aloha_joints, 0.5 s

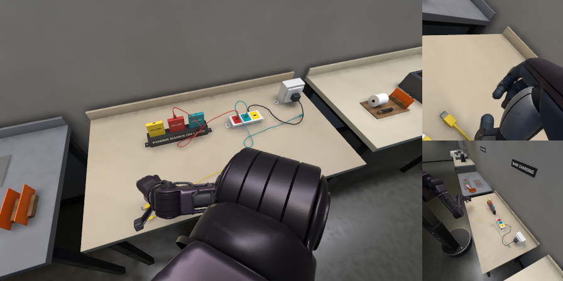R joints -12 34 -25 128 -14 -72 65, 376 -184 112, 19 5 -98, 92 -37 16, 13, tips 14 22 90, 14 58 91, 5 37 62, -8 34 56, -18 33 50. Torso joints 804. Base. Head -61 53. Camera 86 -68 717, 29 -53 -80, -88 -48 0
[-0.213, 0.588, -0.443, 2.235, -0.246, -1.261, 1.142, 0.16, 0.014, 0.022, 0.090, 0.014, 0.058, 0.091, 0.005, 0.037, 0.062, -0.008, 0.034, 0.056, -0.018, 0.033, 0.050, 0.804, 0.000, 0.000, 0.000, -1.071, 0.921]

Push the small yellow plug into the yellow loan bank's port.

[-0.344, 0.449, -0.401, 2.091, -0.276, -1.084, 1.342, 0.16, 0.014, 0.022, 0.090, 0.014, 0.058, 0.091, 0.005, 0.037, 0.062, -0.008, 0.034, 0.055, -0.018, 0.033, 0.050, 0.804, 0.000, 0.000, 0.000, -1.068, 0.921]
